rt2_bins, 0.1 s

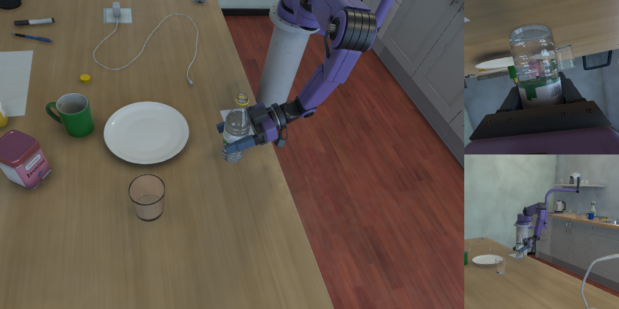R 449 -56 100, 57 -74 -36, 80 60 3, 62. Camera 994 56 742, -61 -10 -78, -32 94 13

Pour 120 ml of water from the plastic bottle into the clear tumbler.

0 144 128 133 136 121 134 93
